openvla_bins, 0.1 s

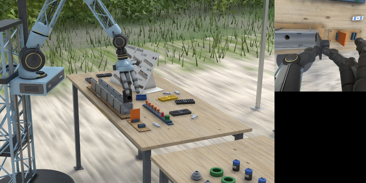R -61 -13 2601, 12 98 18, 37 12 -92, 0, tips 0 -11 175, 30 95 176, 0 12 177, -30 94 176. Base. Camera 925, 0 -96 -30

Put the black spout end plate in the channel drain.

128 130 128 128 128 128 0 128 128 128 128 128 128 128 128 128 128 128 128 128 128 128
